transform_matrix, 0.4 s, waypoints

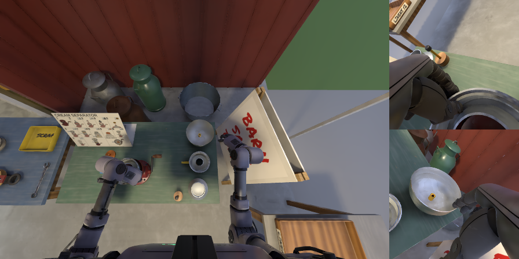R 400 -190 215, 0 0 -100, 87 50 0, 96, tips 15 -12 123, 26 105 124, 5 106 125, -16 106 122, -40 102 103. L 229 343 180, 12 16 -98, 57 80 20, 0, tips 15 -40 124, 21 -53 124, 5 -52 125, -12 -43 56, -28 -40 51. Base. Head 0 69. Camera 216 0 987, 36 0 -93, 0 -100 0
right matrix: -0.500 0.866 -0.001 0.400 0.866 0.500 -0.001 -0.190 -0.001 -0.002 -1.000 0.215; gripper: 0.096; thumb: 0.015 -0.012 0.123; index: 0.026 0.105 0.124; middle: 0.005 0.106 0.125; ring: -0.016 0.106 0.122; little: -0.040 0.102 0.103
left matrix: -0.816 0.567 0.117 0.229 0.578 0.799 0.164 0.343 0.000 0.202 -0.979 0.180; gripper: 0.000; thumb: 0.015 -0.040 0.124; index: 0.021 -0.053 0.124; middle: 0.005 -0.052 0.125; ring: -0.012 -0.043 0.056; little: -0.028 -0.040 0.051
base: 0.000 0.000 0.000
head: 0.000 1.200

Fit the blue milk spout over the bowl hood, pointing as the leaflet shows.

right matrix: -0.496 0.868 -0.005 0.401 0.868 0.496 0.002 -0.189 0.004 -0.003 -1.000 0.216
left matrix: -0.813 0.570 0.120 0.229 0.583 0.794 0.173 0.343 0.003 0.211 -0.977 0.178; thumb: 0.021 -0.077 0.101; index: 0.020 -0.035 0.115; middle: 0.005 -0.031 0.111; ring: -0.012 -0.042 0.056; little: -0.027 -0.040 0.051
base: 0.001 0.000 0.000
head: -0.002 1.200
